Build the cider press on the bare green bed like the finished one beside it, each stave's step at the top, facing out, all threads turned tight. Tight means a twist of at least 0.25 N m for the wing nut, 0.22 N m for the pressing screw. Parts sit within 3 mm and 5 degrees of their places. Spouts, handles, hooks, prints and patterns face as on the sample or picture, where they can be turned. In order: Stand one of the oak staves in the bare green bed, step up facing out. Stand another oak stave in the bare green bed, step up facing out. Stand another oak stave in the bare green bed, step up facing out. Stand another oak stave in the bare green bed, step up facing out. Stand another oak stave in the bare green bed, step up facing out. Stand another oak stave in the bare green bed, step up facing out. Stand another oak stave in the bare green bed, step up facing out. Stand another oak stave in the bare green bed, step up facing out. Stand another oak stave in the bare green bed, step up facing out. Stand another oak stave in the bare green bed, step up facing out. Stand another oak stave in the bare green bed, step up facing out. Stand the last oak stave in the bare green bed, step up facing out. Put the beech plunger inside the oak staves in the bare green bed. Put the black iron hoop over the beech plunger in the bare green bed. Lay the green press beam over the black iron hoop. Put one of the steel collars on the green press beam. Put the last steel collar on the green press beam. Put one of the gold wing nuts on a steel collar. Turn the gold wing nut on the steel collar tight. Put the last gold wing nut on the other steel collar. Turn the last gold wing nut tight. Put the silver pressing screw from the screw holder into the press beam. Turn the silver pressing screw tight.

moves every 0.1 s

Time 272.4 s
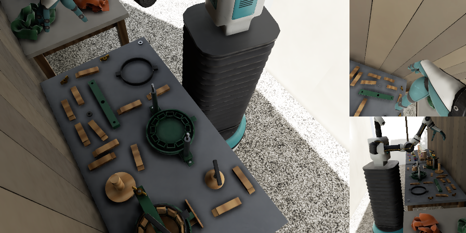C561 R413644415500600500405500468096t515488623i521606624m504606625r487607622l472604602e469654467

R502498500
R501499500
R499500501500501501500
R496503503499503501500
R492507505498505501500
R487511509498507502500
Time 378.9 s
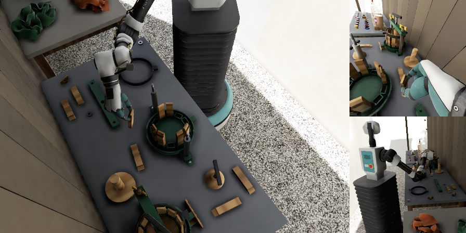C561 R454730381543590490482498402013t515527624i515564625m507544563r490542556l478541551e442723483

R541497495498484488500
R538501495499486490500
R533502496499488491500
R525506498499492494500
R516506499499495497500
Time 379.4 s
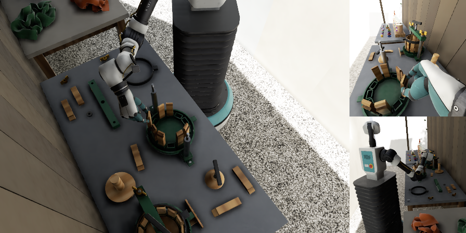C561 R470731379556583498502497400013t515527624i515564625m507544563r490542556l478541551e449725478

R508506501
R505504501
hold
hold
hold
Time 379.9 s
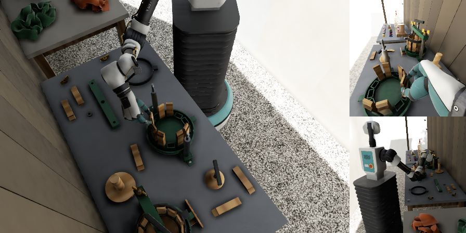C561 R471733379557582499503497400013t515527624i515564625m507544563r490542556l478541551e451726478

R501501501501500500500
R501503501502500500500
R501505501
R501504501
R501505501
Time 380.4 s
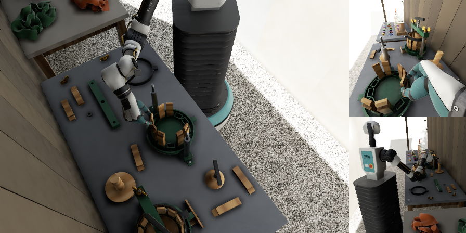C561 R471735379557582501503499400013t515527624i515564625m507544563r490542556l478541551e451726478

R501505501
R501507501
R501508501
R501509501
R501508501
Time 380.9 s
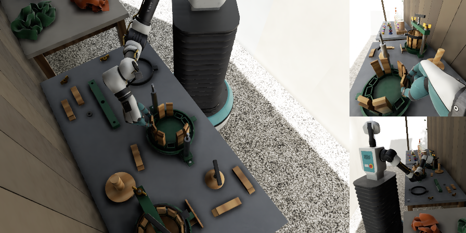C561 R471740379557582501503499400013t515527624i515564625m507544563r490542556l478541551e452727479

R501505501
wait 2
Rt501510498i501491498m500501500r500501500l500501500
Rt500504499i500497499m500501500l500501500
Rt500499500i500501500m500499500r500499500l500499500
Rt500497500i500503500m500499500r500499500l500499500
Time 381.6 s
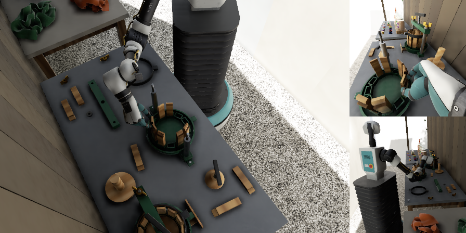C561 R471741379557582500503499400014t515526624i515565625m507545563r490543556l478542551e453728479

Rt500496500i500504500
hold
Rm500500503r500499502l501500501
Ri500501500
R500497501l501500501
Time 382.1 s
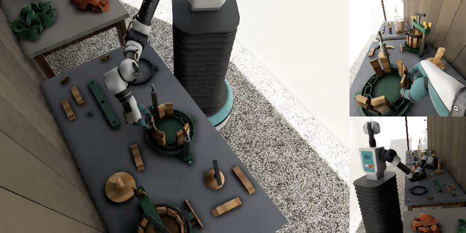C561 R471741379557582500503499400019t515522624i515570625m507544565r490541558l478541552e453728479

R497491501l500500501
R493484501r500501501
R487477501500501501500m500499504r500500503l501498503
R481476503500502502500t500499500i500503500m500500506r500500504l501498503
R469480507501506505500m500500506r500499504l500499502
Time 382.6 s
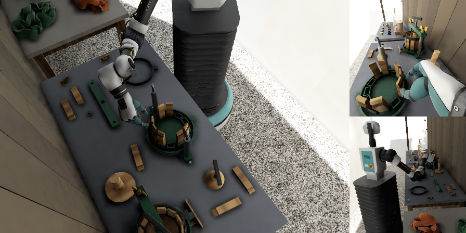C561 R467735379556583500502499400020t515522624i515571625m507543569r490541561l479539555e448724479

R459488511501511508500i500502500m499500504r500500504l500500502
R453496514501515510500r500499503
R453500515501516512500m500500502r500500502l501500502
R454502515502517512500r500500502
R455503514503517512500l500500502
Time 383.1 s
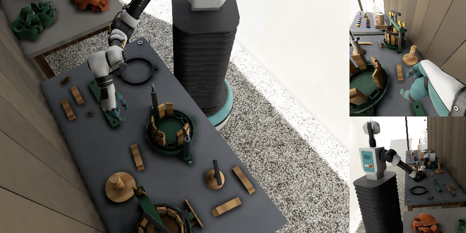C561 R444733385540591491479499402022t514521624i515573625m506543574r490540565l479539558e435719488

R456505513503516512500l500500502
R455506513504516512500
R456507514505516511500
R455507514506517511500
R456508513506517510500
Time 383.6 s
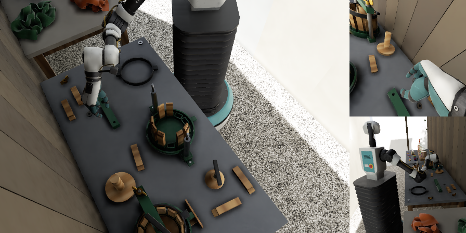C561 R421737391520597489453500412022t514521624i515573625m507543574r490540566l478539560e429716495

R455510513506517511500
R456512513507516510500
R456513513508516510500
R456515512508517509500
R456517512508517509500
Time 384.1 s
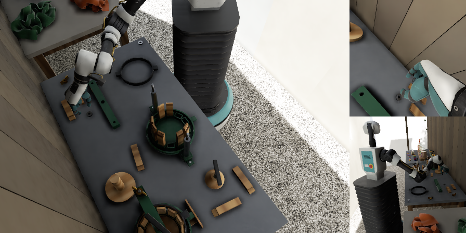C561 R398744397502600498431500428022t514521624i515573625m507543574r490540566l478539560e431717492

R456521513509517508500
R457523512509516508500
R463526510508513506500
R470525509507510505500
R481520506504507504500
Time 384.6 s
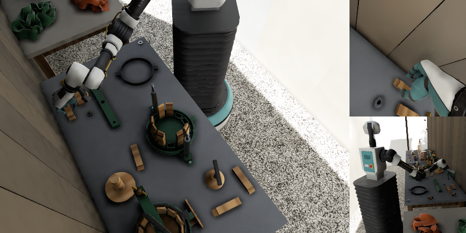C561 R378756402493599513415501447022t514521624i515573625m507543574r490540566l478539560e436717483

R490515504
R496509502500501501500
R499505502
hold
hold
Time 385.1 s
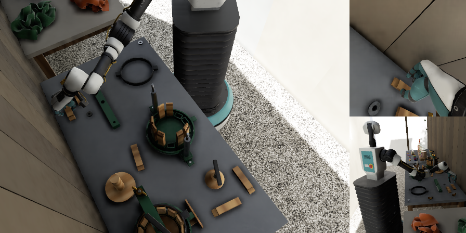C561 R375761403491599515414500449022t514521624i515573625m507543574r490540566l478539560e438718481

R501498501
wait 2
R501503501
R501509501
R501513501501501500500
R501513501
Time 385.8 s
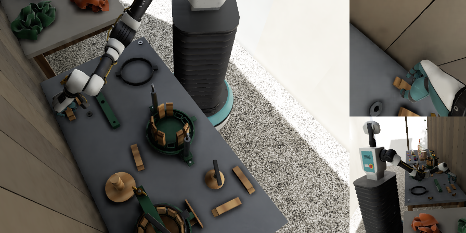C561 R375765403492599515414500450022t514521624i515573625m507543574r490540566l478539560e439718480

R500512501
R501511502
R501506502
hold
hold
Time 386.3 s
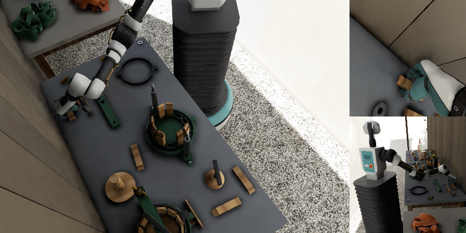C561 R375770403492598515413500450022t514521624i515573625m507543574r490540566l478539560e441719479

Rt501505500i500495500
hold
Rt500505500i500494500
Rt500504500i500494500
Rt500504500i500494500
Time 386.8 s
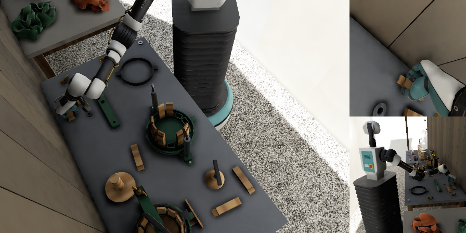C561 R375770404491598515413500450014t515526625i515567626m507543574r490540566l478539560e441719479

Rt500501499i500498499
R501497501m500500499r500500499l501500499
R500491502m500500498r500500498
R499483504t500502500l500500498
R497476507
R496473510
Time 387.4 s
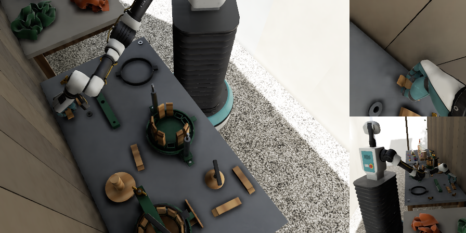C561 R374765404491598515413500450014t515526624i515567625m507543572r490540564l479539558e439719481

R494471513
R493473516m500500499
R493478516
R494483514
R497490508
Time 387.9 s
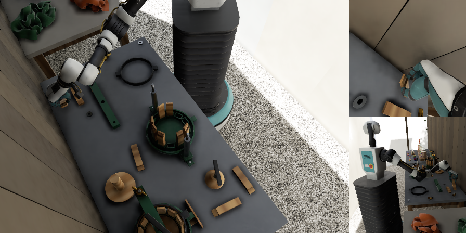C561 R370754411491598515413500450014t515526624i515567625m507543572r490540564l478539558e430715489

hold
hold
hold
Rt501506499i501495499r500501499
R502496501t501510498i502490498m500500498r500500497l501501498
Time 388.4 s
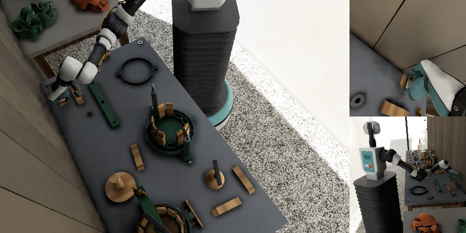C561 R370754411491598515413500450014t515526624i515567625m507543572r490540564l478539558e430715490

R504490501499499500500t501513497i502488497m500500497r500500497
R509483500m500500497r500500497l501501498
R520475498497497498500t501513497i501488497m500500497r500500497l500501498
R533471495494495497500m500500497l500500498
R544471494492493495500m500500497r500501497l500500498
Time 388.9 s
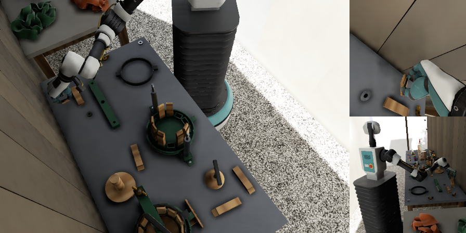C561 R377746410493599511415500447012t515528624i515566625m507544567r490540560l479540554e426713494

R550474493491492494500m500500497l500501498
R553478492491492493500
R554481491491491492500m500501498r500501498l500501498
R554484490491491492500
R554485490491491491500
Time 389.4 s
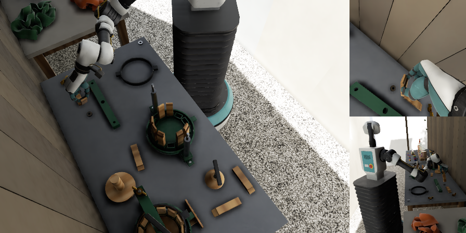C561 R399737406501600497422499437012t515528624i515565625m507544564r490542557l478541552e422709502

R555487490491491491500m500501499r499501499
R555488490491491491500
R556490490491491491500
R555491489491491491500
R554492489492491491500
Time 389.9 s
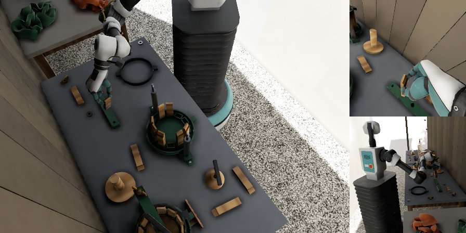C561 R428732400519597483434499425013t515528624i515565625m507545563r490543556l478542551e426716502

R554493489492491491500
R555494489493491490500
R555495489493491490500
R555497489493491490500
R553498489493491490500
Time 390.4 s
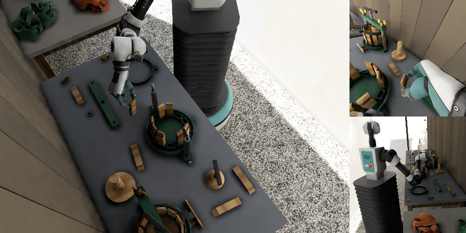C561 R455729394537590475445499416013t515528624i515565625m507545563r490543556l478542551e444730495

R547501490495493491500
R540503492496494493500
R529506495497496495500
R518506497
R509505498
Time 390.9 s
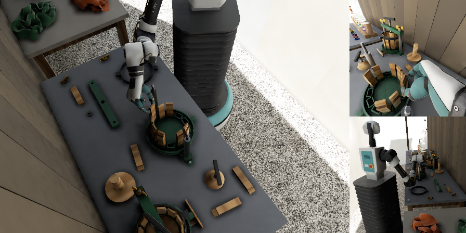C561 R472731390548584474453499412013t515528624i515565625m507545563r490543556l478542551e461738492

R505504499
R503501500
hold
hold
hold
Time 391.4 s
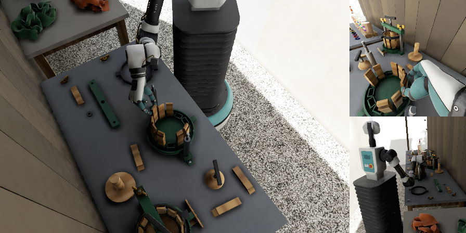C561 R474733390548584474453499412013t515528624i515565625m507545563r490543556l478542551e464739492

R501501501
R501504501499499500500
R501506501
R501505501
R501505501
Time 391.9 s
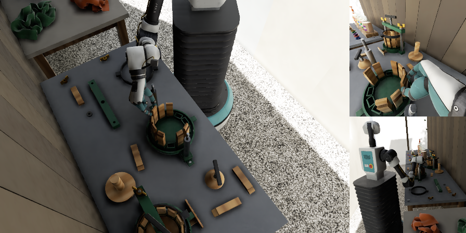C561 R474736390549583473454499411013t515528624i515565625m507545563r490543556l478542551e463739493

R501505501
R501507501
R501508501
R501509501
R501508501
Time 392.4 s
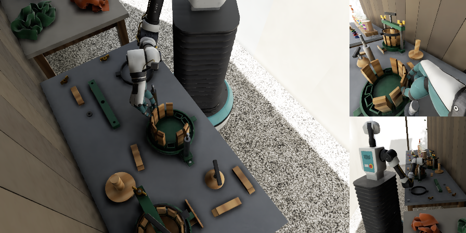C561 R474739390549583473454499411013t515528624i515565625m507545563r490543556l478542551e464740495

R501505501
R501501501
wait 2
Rt500507499i501494499
Rt501500500i500499500
Rt500498500i500502500
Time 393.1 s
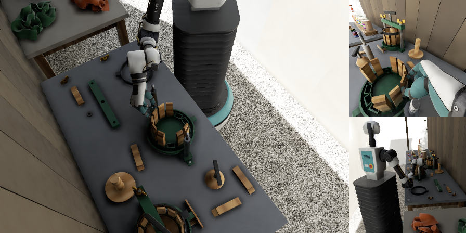C561 R474741390549583473454499411013t515527625i515566625m507545563r490543556l478542551e464740496

Rt500496500i500504500
hold
hold
hold
hold
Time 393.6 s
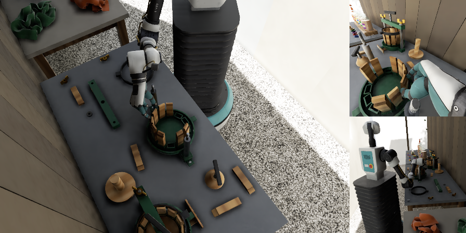C561 R474741390549583473454499411019t515523625i515570626m507545563r490543556l478542551e464740496

R499494502
R496488503
R491482505m500499502r500499502l500499501
R485480506500500501500m500499504r500500503l500499503
R474486507502501503500t500498500i500502500m500499506r500499504
